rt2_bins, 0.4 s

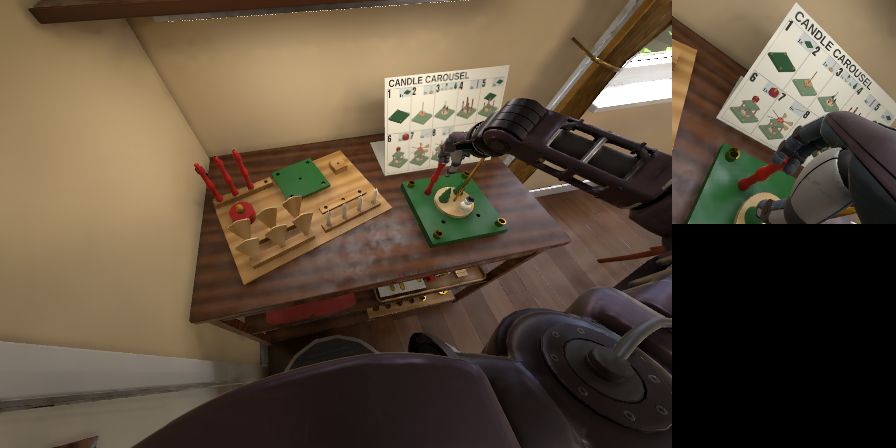R 470 -369 215, 3 -2 -100, 96 -26 3, 32, tips 12 17 105, 20 61 106, 5 61 105, -8 34 55, -18 33 50. Base. Camera 118 -18 602, 53 -12 -84, -22 -98 0

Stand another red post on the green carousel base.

0 122 133 128 128 128 128 154 128 128 128 128 128 128 128 128 128 128 128 128 128 128 128 128 128 128
